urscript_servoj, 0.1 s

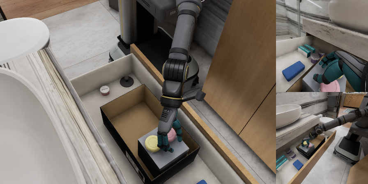R joints 19 85 -45 38 58 22 33, 653 -384 158, 50 12 -85, 24 -97 0, 30, tips 13 18 104, 18 61 105, 3 61 105. Torso joints 310. Camera 861 -641 827, -51 32 -80, 53 85 0
servoj([0.3317, 1.4791, -0.7786, 0.6621, 1.0169, 0.3849, 0.5759])
rq_move(159)
set_thumb([0.013, 0.018, 0.104])
set_index([0.018, 0.061, 0.105])
set_middle([0.003, 0.061, 0.105])
set_torso([0.310])

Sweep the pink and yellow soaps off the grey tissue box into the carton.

servoj([0.3554, 1.3912, -0.6281, 0.8256, 1.0718, 0.2881, 0.3508])
rq_move(157)
set_index([0.018, 0.062, 0.105])
